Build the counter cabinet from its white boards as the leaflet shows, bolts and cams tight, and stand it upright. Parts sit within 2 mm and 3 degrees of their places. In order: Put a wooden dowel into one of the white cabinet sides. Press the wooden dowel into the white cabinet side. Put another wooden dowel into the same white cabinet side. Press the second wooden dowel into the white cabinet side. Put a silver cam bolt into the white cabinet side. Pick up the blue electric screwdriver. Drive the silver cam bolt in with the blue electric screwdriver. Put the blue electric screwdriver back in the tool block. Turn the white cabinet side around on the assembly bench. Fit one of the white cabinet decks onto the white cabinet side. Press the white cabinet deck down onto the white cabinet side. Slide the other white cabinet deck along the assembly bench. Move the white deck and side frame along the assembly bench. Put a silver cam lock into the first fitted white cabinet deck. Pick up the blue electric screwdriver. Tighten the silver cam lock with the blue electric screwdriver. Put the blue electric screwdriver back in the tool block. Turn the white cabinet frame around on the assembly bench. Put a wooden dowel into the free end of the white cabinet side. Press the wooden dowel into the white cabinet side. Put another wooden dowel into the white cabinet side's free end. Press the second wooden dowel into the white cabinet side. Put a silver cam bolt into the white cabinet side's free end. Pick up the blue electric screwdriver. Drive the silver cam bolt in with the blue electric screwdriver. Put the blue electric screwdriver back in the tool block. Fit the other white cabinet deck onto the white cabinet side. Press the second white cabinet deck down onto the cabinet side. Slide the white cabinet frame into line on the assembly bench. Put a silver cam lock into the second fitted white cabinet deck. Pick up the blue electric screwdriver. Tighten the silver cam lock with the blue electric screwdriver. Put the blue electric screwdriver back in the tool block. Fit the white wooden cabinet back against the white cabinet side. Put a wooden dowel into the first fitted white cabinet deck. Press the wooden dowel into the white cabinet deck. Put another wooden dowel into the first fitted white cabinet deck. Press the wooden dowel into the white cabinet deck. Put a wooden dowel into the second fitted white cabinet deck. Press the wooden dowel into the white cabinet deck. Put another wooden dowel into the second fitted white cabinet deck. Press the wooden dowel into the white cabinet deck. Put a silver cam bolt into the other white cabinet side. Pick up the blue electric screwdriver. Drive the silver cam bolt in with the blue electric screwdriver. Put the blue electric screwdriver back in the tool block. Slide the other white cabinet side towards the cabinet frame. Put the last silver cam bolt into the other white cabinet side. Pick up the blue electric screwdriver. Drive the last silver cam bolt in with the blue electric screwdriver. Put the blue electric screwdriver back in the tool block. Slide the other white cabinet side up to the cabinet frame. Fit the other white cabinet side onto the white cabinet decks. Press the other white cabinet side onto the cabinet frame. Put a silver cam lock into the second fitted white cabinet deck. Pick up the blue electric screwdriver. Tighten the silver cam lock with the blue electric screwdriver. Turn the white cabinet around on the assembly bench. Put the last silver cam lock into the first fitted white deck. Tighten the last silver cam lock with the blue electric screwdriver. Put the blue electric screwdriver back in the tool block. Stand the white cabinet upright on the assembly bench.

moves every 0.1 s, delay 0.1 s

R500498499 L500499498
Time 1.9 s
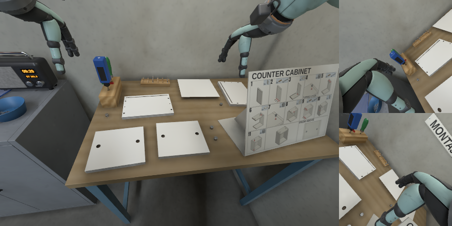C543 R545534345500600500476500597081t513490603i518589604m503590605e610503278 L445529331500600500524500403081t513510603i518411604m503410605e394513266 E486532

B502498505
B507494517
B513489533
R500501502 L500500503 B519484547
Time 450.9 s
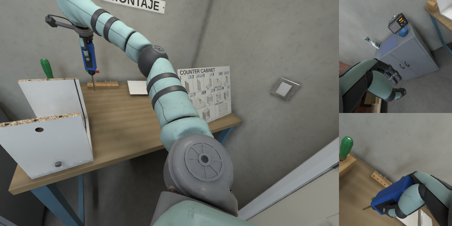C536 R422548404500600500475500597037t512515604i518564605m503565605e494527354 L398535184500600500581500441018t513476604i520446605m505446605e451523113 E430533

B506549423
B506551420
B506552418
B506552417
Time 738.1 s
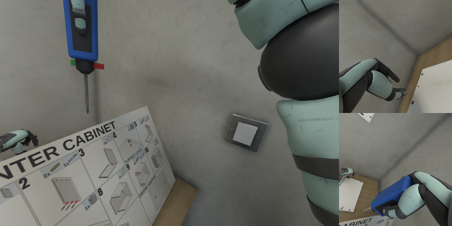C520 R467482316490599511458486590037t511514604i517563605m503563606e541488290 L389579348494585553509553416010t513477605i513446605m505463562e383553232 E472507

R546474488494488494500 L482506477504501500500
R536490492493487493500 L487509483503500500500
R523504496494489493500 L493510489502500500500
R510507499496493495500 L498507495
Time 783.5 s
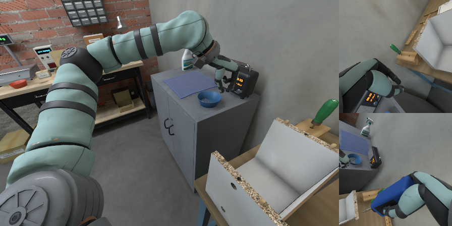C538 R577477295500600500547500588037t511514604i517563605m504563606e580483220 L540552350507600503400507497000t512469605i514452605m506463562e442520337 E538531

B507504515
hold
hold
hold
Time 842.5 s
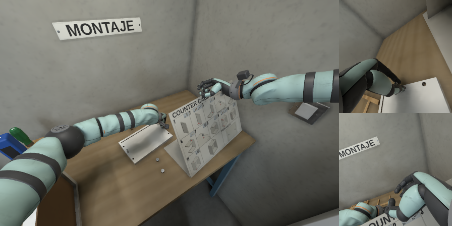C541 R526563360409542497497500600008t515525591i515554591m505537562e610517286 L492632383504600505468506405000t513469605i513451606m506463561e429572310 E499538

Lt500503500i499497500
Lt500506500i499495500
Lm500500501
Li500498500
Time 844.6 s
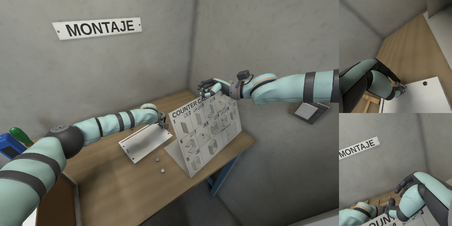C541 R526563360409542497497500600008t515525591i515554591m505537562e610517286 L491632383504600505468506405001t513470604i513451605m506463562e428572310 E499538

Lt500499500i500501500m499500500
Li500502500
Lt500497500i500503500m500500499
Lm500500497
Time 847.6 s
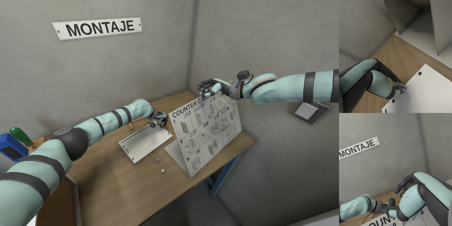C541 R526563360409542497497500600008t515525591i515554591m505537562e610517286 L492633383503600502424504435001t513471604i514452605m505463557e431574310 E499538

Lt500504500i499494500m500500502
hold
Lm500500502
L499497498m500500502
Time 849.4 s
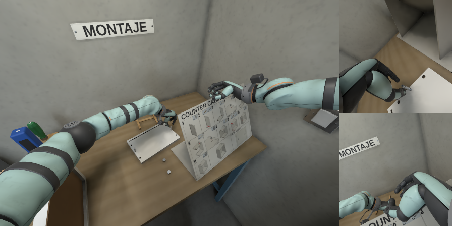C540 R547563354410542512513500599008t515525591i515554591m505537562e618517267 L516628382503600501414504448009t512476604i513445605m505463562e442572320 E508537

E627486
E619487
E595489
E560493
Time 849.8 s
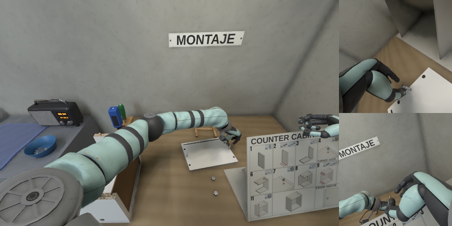C536 R601565313428542555561500579008t515525591i515554591m505537562e619519203 L589629354504600500400504498009t512476604i513445605m505463562e494573337 E538533

hold
hold
hold
hold
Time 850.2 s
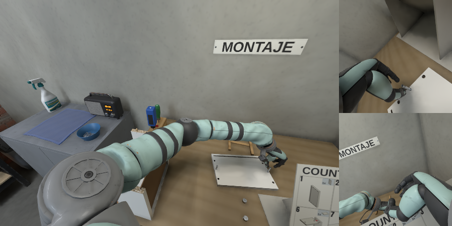C535 R612565297437542565572500569008t515525591i515554591m505537562e613519186 L606629339504600499401504513009t512476604i513445605m505463562e510573336 E547532

hold
hold
L498491500
L498485500
L498488499
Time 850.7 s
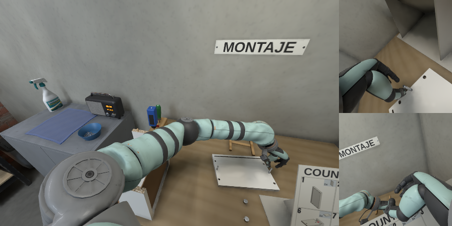C535 R612565297437542566572500569008t515525591i515554591m505537562e613519185 L606627339504600499401504514009t512476604i513445605m505463562e509572337 E547532

hold
hold
L499498500
hold
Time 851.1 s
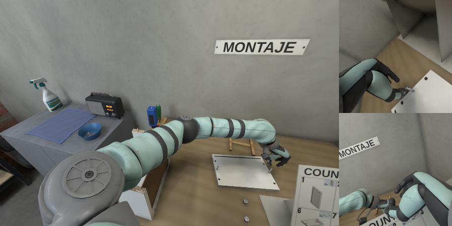C535 R612565297437542566572500569008t515525591i515554591m505537562e613519185 L606626339504600499401504514009t512476604i513445605m505463562e509571338 E547532

hold
Lt500504501i500495501m500500503
Lt500514502i500484502m499499516
Lt500526501i502473501m498476537
Lt500530499i505471498m498454539
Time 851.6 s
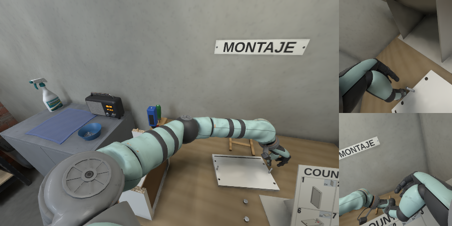C535 R612565297437542566572500569008t515525591i515554591m505537562e613519185 L606626339504600499401504514021t512483606i513436607m505464572e509571337 E547532

Lt500523497m499454526
Lm500468509
Lm500483500
hold
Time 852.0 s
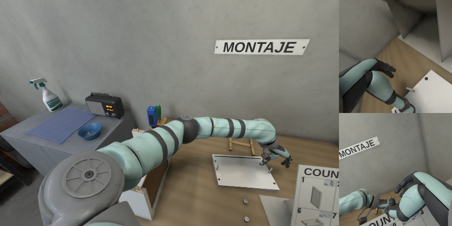C535 R612565297437542566572500569008t515525591i515554591m505537562e613519185 L606626339504600499401504514081t512509604i518412605m503417606e509571337 E547532

hold
L495495501500497500500t500492502i500504501m500503500e499494503
L491492503500493500500t500490501i500505501m500510500
L482488507500490500500m500510500
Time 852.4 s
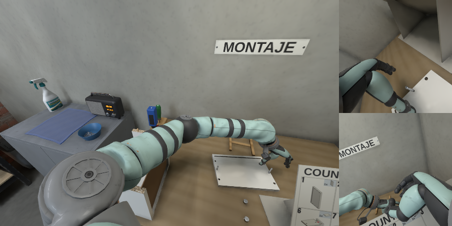C535 R612565297437542566572500569008t515525591i515554591m505537562e613519185 L605625339503600499401503510081t512507604i518415606m503413605e507569340 E547532

L473485510500488500500m500505500
L464482515499487500500i500498499m500503500
L458480518499486501500i500497498m500501500
L453480520499485501500i500497498
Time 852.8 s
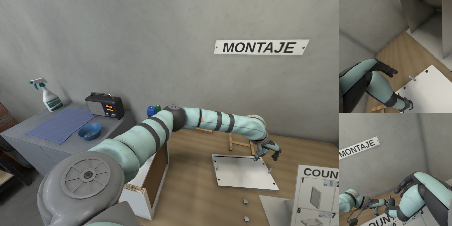C535 R612565297437542566572500569008t515525591i515554591m505537562e613519185 L593619345504600500400504492067t512500604i517421607m503421605e493562349 E547532

L450480522500485501500i500497498
L449480522500485501500t500496501i500494499m500501500
L449480522499485501500t500494501i500495499m500502500
L448481522499486501500t501500500i500497498m500501500
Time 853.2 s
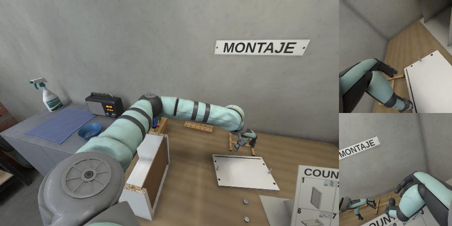C535 R612565297437542566572500569008t515525591i515554591m505537562e613519185 L572610354503600500405503469066t512499604i517418607m503421605e472555355 E547532

L448481523500486501500t500502500m500499500e456478501
L449481523500486501500i500502499m500499500
L449481523499486501500t500502500i500504500
L449483522499486501500
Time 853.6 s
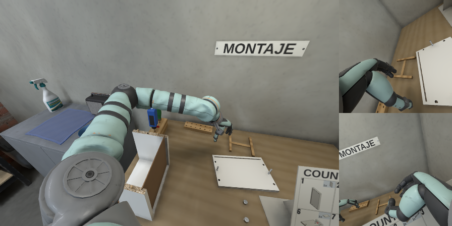C535 R612566297437542566572500569008t515525591i515554591m505537562e614520186 L550603365503600500414503450067t513499605i517418605m503421605e452546355 E547532

L449482522500486501500
L449482523500486501500
L449482523499486501500
L449483522499486501500
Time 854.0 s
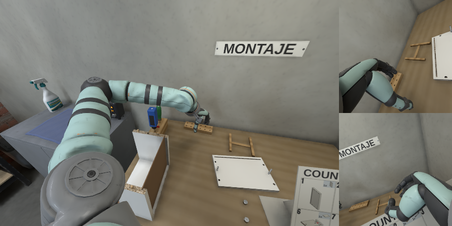C535 R612566298437542566572500569008t515525591i515554591m505537562e614520186 L528596375503600501426502432066t513500605i517422606m503421605e434538348 E547532

L449483522500486501500
L448483522500486501500
L449484522500485502500
L449484522500484501500
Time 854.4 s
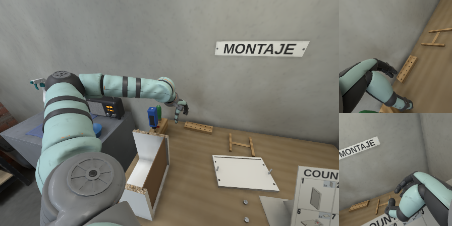C535 R612566298437542566572500569008t515525591i515554591m505537562e614520186 L506589385502600500442501418066t513500605i517422606m503421605e421531338 E547532

L449485522500484501500
L449488522500483501500e485494482
L450490522500482501500
L462496516500483501500
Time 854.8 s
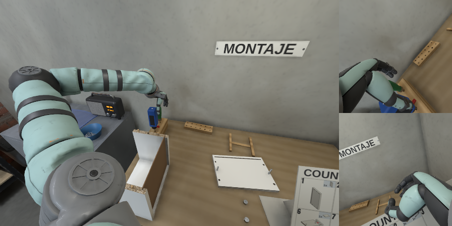C535 R612566297437542565572500569008t515525591i515554591m505537562e614519186 L483584395501600500465501406066t513500605i517422606m503421605e414526330 E547532

L476500510500486501500
L488501504500492501500
hold
hold
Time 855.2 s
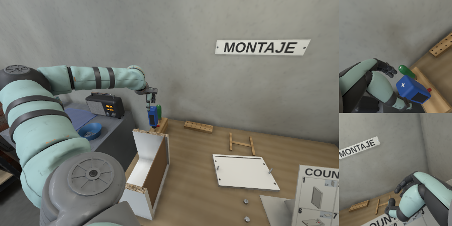C535 R612565297438542566572500569008t515525591i515554591m505537562e614519186 L474584399500600500481500402066t513500605i517422606m503421605e413525328 E547532

hold
hold
hold
L501499498
hold
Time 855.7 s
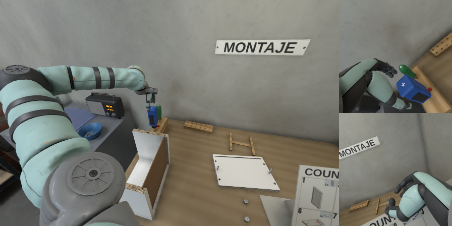C535 R612565297438542566572500569008t515525591i515554591m505537562e614519186 L474584399500600500481500402066t513500605i517422606m503421605e413525329 E547532

L501499498
hold
L500498498
hold
L500502500
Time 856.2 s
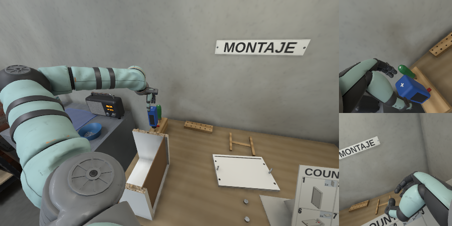C535 R612565297437542566572500569008t515525591i515554591m505537562e614519186 L474584399500600500481500402066t513500605i517422606m503421605e413525329 E547532

L500506501500501500500
L500512501
L500517501500501500500
L500519500
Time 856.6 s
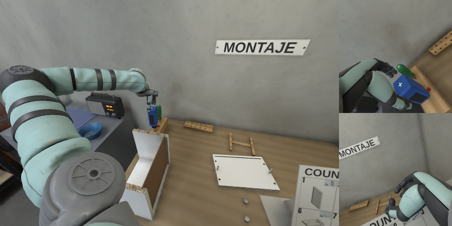C535 R612565297438542566572500569008t515525591i515554591m505537562e614519186 L474588400500600500480500402066t513500605i517422606m503421605e414526330 E547532

L500519499
L500519498
L500520498
L500516499
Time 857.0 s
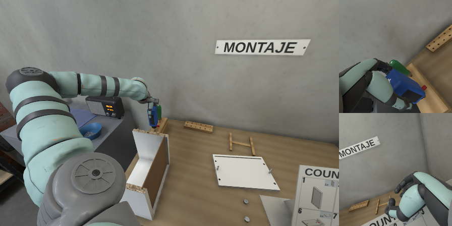C535 R612565297438542566572500569008t515525591i515554591m505537562e614519186 L474598400500600500480500402066t513500605i517422606m503421605e416528333 E547532

L499512499
L499506498
hold
Li501500500
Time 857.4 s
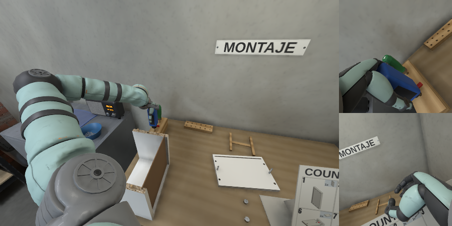C535 R612565297437542566572500569008t515525591i515554591m505537562e614519186 L474603400500600500480500402066t513500605i517422606m503421605e416529333 E547532

L500499499
Lt500501500i501498500m500502500
Li500498500m500505500
hold
Lm500505500
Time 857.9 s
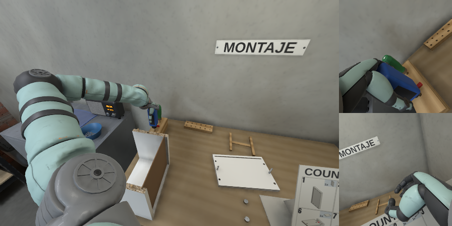C535 R612565297437542566572500569008t515525591i515554591m505537562e614519186 L474603400500600500480500402066t513501605i518420606m503425605e416529334 E547532

Li500499500m500505500
Lm500505500
Lm500505500
Li500499500m500505500
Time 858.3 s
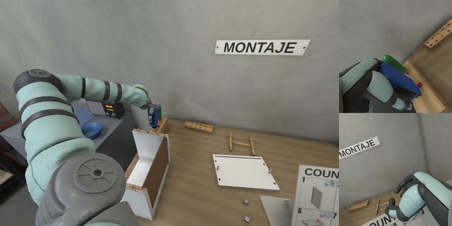C535 R612565297437542566572500569008t515525591i515554591m505537562e614519186 L474603400500600500480500402064t513501605i518419606m503431605e416529334 E547532

Lm500505500
Lm500505500
Lm500505500
Lt500498500i500501500m500501500
Lt500489501i499506501m500503499
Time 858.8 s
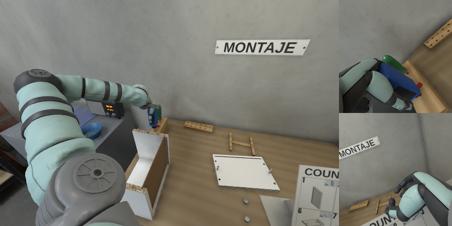C535 R612565297437542566572500569008t515525591i515554591m505537562e614519186 L474603400500600500480500402061t513501605i518418606m503435606e416529334 E547532

Lt501481500i499511501m500505498
Lt501480500i499513501m500507498
Lt501484498i500511500m500511497
Lt500487497i500512498m500517496
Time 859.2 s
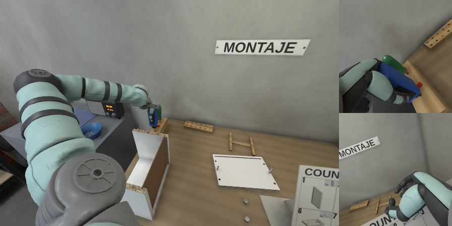C535 R612565297437542566572500569008t515525591i515554591m505537562e614519186 L474603400500600500480500402041t513486605i517430607m503436605e416529334 E547532

Lt500487497m501518495
Li500505499
R499498499t499499499i500501500 L500498498t499486497i500501500m501517495
R496494500499500497500 L500491498500500500500
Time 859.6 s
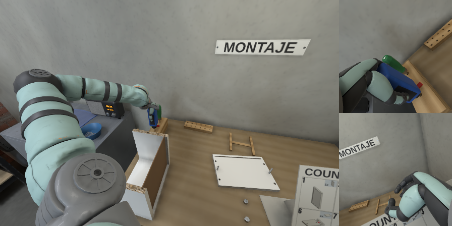C535 R612565297438542566572500569008t515525591i515554591m505537562e614519186 L474603400500600500480500402038t514487604i517435605m504438605e416529333 E547532

R492490500497501494500 L500483498
R487489501496501492500t500499500 L500474498
R484490502495500491500 L500465498
R482491503495500491500 L500462497
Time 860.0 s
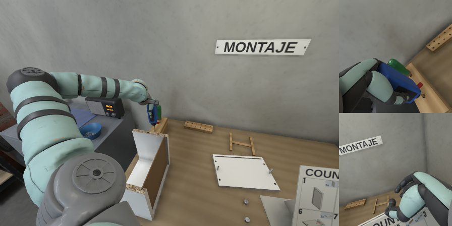C535 R607562299443553563573496569009t514524590i515555591m505537562e614519184 L474593400500600500480500402038t514487604i517435605m503438606e415527331 E547532

R479493506495500491500 L502464497
R476496508494501489500 L515471491500503500500
R472499510493500488500 L532478484500507500500
R468502514492499487500 L545486479500509500500
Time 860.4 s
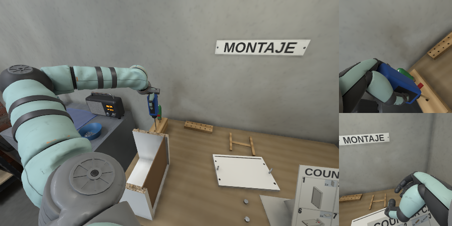C535 R597561303453567558572491569010t514524590i515555591m505537562e614519190 L481581397500600500475501403038t513488604i517436605m503439606e415526331 E547532

R466506516490499485500 L552492476500508500500t498484498i501500500
R464512518489498485500 L554496474500507499500
R464517519489497486500 L554497474501507499500
R466521520490497486500 L553497473501506499500e533511525
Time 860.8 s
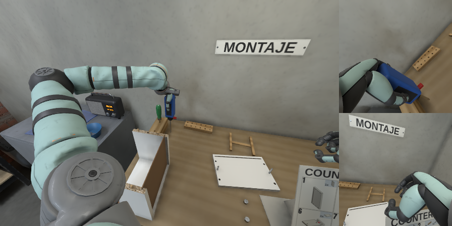C535 R582567311469584544567487573010t514524590i515555591m505537562e610513209 L504580386500600501464501407038t512488605i518435605m503439606e424531340 E547532

R470525519490496487500 L553497473500506499500e538509524
R473528518490495489500 L554497473500507499500e541508522
R476530518491495490500e477503546 L554498473500506499500
R479533519492494491500e478509543 L554499473501506500500
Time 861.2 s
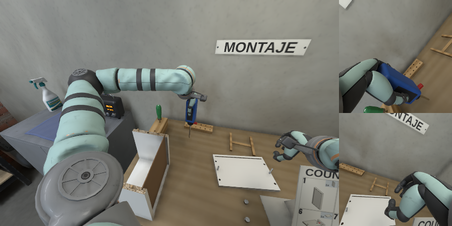C535 R571580320482594529560487579010t514524590i515555591m505537562e601512230 L528580375501600501456502410038t512488605i518435605m503439606e442535350 E547532

R481534518492493492500 L553499473501506500500
R484536517492493493500 L553500473500506499500
R486536517493493494500 L554499473500506499500
R488538516494492495500 L554499473501506499500
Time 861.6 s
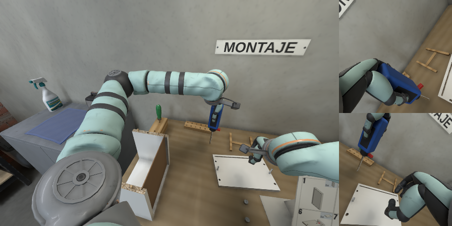C535 R563597328491598515550492586010t514524590i515555591m505537562e592520245 L552581364501600502448502415038t512488605i518435605m503439606e465538354 E547532

R490538516495491495500 L553500473501507499500
R492539515496490496500e487531522 L553501473501507499500
R494540514496490496500 L553501474501506499500
R495539514496489496500 L553502474500506499500
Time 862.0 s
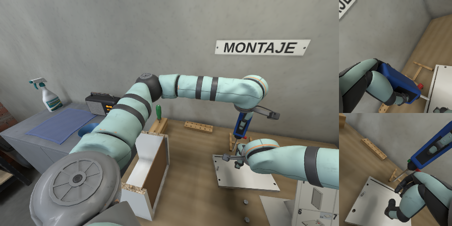C535 R560615335496600506536496593010t514524590i515555591m505537562e586534255 L576583353501600503440503420038t512488605i518435605m503439606e488541351 E547532

R497538513497488497500 L552504474500507499500
R499534511498488498500 L553504474501507498500
R500528508499489498500 L551506475501507498500
R501519504499490499500 L542509479501508499500
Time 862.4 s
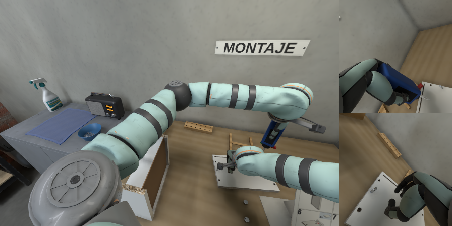C535 R559631341500600500519500598010t514524590i515555591m505537562e581548260 L599586342502600503432503427038t512488605i518435605m503439606e508545341 E547532

R500510501500492499500 L529510485501507499500
R500503500 L514506492500504498500
L503501498
hold
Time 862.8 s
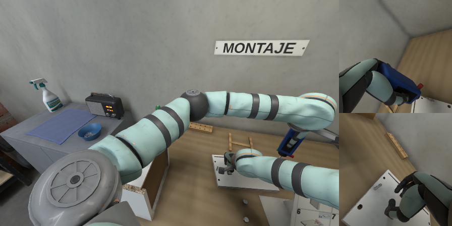C535 R559634342500600500512500599010t514524590i515555591m505537562e581551260 L607590338503600503427504432038t512488605i518435605m503439606e514548337 E547532

hold
hold
L500497499501500500500
R500498497
